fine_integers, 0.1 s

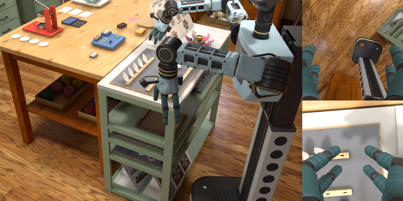R 461 -560 999, 36 -20 -91, -49 -87 0, 38, tips 19 -27 131, 19 27 131, -19 27 131, -19 -27 131. L 431 348 1190, 0 0 -100, 24 -97 0, 112, tips 19 66 131, 19 -66 131, -19 -66 131, -19 66 131. Base. Camera 490 1308 1918, -1 -81 -59, -100 -1 3
46058,-55977,99872,28736,-7443,6161,3762,1877,-2707,13134,1857,2675,13133,-1857,2654,13118,-1857,-2669,13109,43095,34817,118977,31154,3860,-4,11170,1857,6609,13105,1857,-6614,13101,-1857,-6614,13101,-1857,6611,13102,0,0,0

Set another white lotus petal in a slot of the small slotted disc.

50888,-51513,99402,29039,-6658,6335,3768,1877,-2710,13130,1857,2683,13127,-1857,2649,13114,-1857,-2700,13114,43101,34808,118968,31156,3862,-6,11170,1857,6611,13104,1857,-6614,13101,-1857,-6613,13101,-1857,6614,13101,3,12,2
